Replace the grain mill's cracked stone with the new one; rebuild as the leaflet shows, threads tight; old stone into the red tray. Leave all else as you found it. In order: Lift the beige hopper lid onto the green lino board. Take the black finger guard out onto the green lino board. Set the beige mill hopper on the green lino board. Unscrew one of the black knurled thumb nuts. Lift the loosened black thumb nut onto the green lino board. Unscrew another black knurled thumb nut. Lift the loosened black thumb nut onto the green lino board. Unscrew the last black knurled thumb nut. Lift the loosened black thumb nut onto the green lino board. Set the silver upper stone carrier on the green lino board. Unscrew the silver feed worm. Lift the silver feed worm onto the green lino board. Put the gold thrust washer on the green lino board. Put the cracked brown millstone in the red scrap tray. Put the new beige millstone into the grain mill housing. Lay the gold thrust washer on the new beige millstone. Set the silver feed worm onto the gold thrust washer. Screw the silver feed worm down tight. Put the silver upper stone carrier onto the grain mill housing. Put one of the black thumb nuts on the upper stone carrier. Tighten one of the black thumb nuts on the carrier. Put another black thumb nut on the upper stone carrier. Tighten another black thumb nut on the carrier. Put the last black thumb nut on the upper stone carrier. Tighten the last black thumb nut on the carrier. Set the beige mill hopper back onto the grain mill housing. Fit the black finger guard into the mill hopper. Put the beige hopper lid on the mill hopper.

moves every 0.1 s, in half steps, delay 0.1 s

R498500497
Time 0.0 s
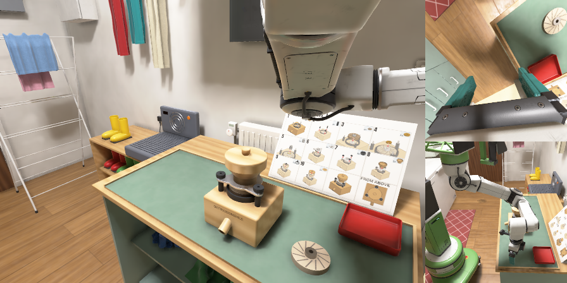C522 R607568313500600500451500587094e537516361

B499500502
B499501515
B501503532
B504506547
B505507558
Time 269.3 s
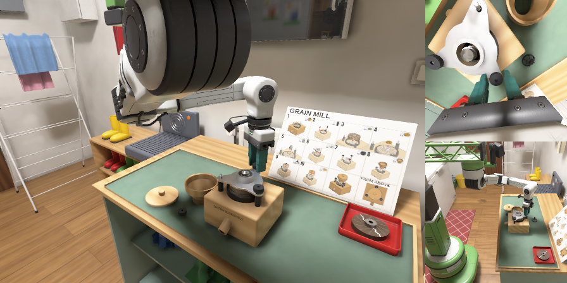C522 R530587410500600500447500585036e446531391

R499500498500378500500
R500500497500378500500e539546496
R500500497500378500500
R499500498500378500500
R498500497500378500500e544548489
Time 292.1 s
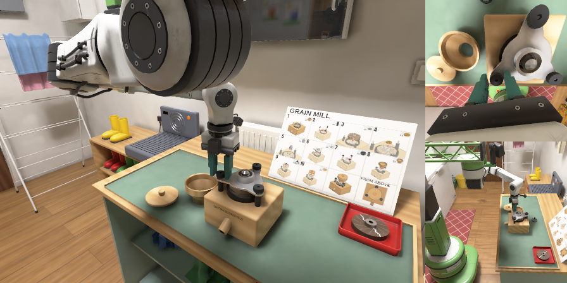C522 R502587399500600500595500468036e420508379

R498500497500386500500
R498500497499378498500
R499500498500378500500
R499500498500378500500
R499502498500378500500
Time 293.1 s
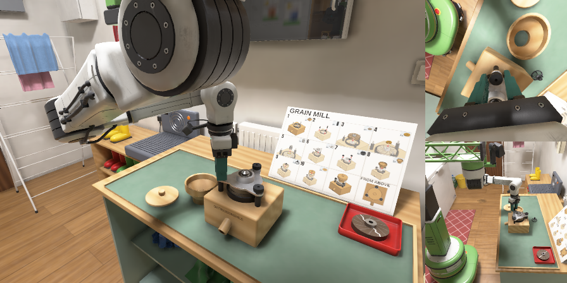C522 R502587399500600500471500596036e420534368

R499500498500378500500
R499500498500378500500
R499500498500378500500
R498500497500378500500
R498502497500378500500e556558498
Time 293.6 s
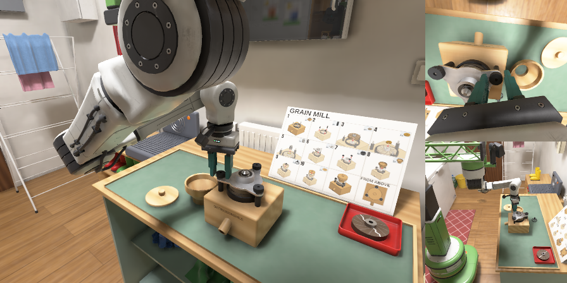C522 R502587399500600500401500516036e427550361

R499502498499380498500
R499500498499380498500e548538507
R498500497500378500500e532516519
R497500500500384500500e519496528
R497500500500402500500e508484534
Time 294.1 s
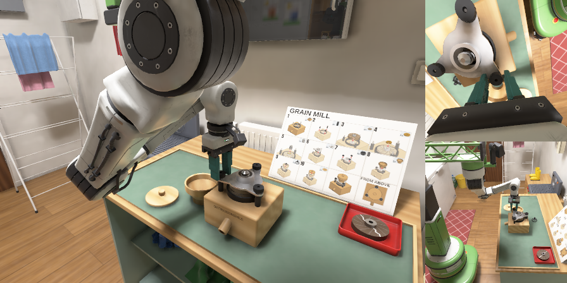C522 R502587399500600500440500420036e432558357

R496500498500428500482e505478536
R498502497500464500500
hold
R499500498
hold
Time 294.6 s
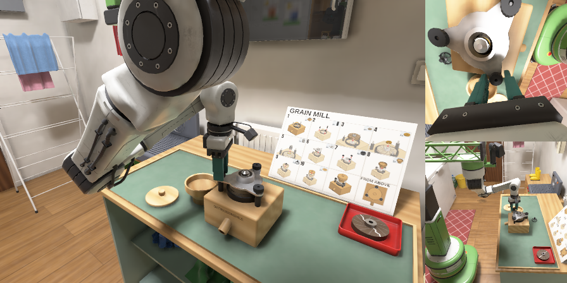C522 R502587399500600500469500405029e430556359

hold
hold
hold
R499500498502510499500e508480534
R499500498502538499490e485440556
R499500498502572499500e476414568
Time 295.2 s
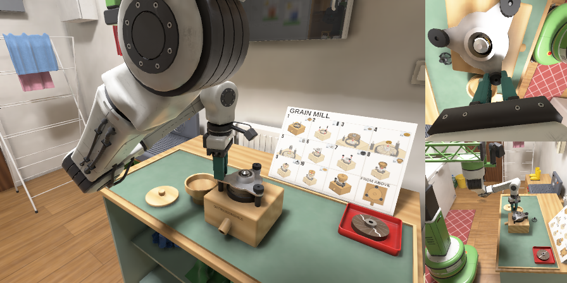C522 R502587399500600500463500407024e427550361

R499500498502600499500e486420565
R499500498502616499500
R499500498502620499500
R499500498502622499500e513450550
R499500498502622499500
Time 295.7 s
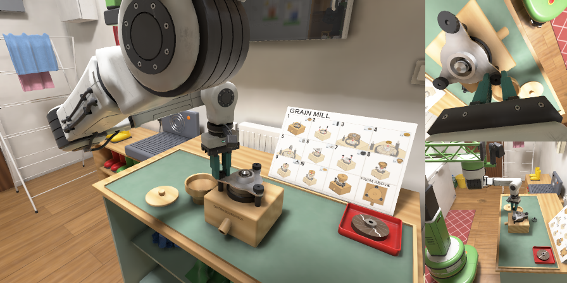C522 R502587399500600500403500476024e420531370

R499500498502620499500
R499500498502616499500
R499500498502614499500
R499500498502616499500
R499500498502620499500
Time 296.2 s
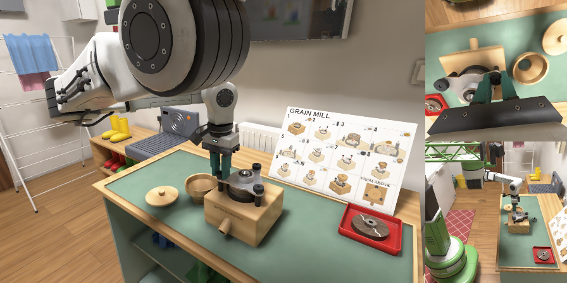C522 R502587399500600500433500574024e419519375

R499500498502620499500
R499500498502622499500
R499500498502622499500
R497500500502620499500
R499500498502618499500
